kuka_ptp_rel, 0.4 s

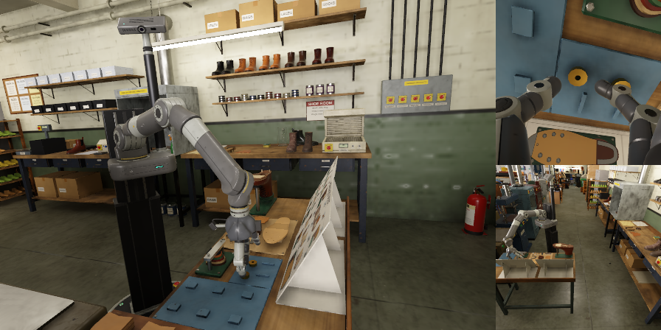R joints -18 69 0 61 -16 58 -139, 728 215 859, 0 0 -100, -78 62 0, 43, tips 0 -34 176, 30 122 159, 0 32 178, -30 125 157. Torso joints 875. Base. Camera 1471 -145 1367, -86 46 -21, 49 87 -7

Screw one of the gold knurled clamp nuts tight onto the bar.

PTP_REL {A1 -0.74, A2 2.90, A3 -1.39, A4 -1.71, A5 2.10, A6 -1.22, A7 -0.04}
GRIP(43.0)
